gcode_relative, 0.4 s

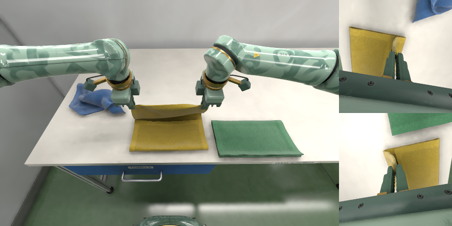R 501 -127 932, 14 1 -99, -99 -1 -14, 6. L 501 137 933, 15 -1 -99, 99 0 15, 5. Base. Head 0 52. Camera 159 0 1322, 62 0 -79, 0 -100 0

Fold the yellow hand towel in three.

T1 G91 G1 X-21.7 Y-1.7 Z-16.2 A0.0 B-3.2 C0.0 S7.2
T2 G91 G1 X-22.1 Y-2.1 Z-16.0 A0.0 B-3.3 C0.0 S6.4
